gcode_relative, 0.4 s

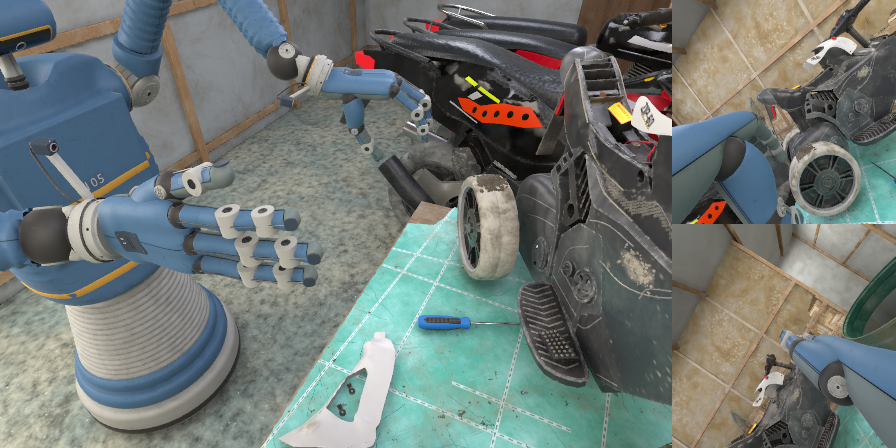R 847 -122 507, 46 88 6, 88 -47 7, 46, tips 92 165 118, 47 229 154, 8 245 163, -30 231 156. L 854 342 341, 41 16 -90, -84 -33 -44, 88, tips 26 -18 198, 37 -132 199, 7 -132 200, -22 -132 194. Camera 1188 -488 783, -43 67 -60, 87 48 -8

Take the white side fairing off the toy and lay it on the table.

M2
